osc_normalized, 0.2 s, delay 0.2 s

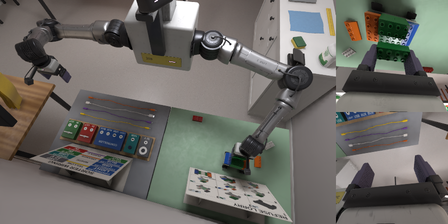R 315 -449 436, 0 0 -100, 0 -100 0, 94. L 417 487 133, 0 0 -100, -6 -100 0, 62. Camera 689 231 1110, -40 -16 -90, -23 97 -7

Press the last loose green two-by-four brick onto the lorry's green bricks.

[0.000, 0.000, 0.000, 0.000, 0.000, 0.000, -1.00, 0.000, 0.004, -0.019, 0.000, 0.000, 0.000, -0.11]
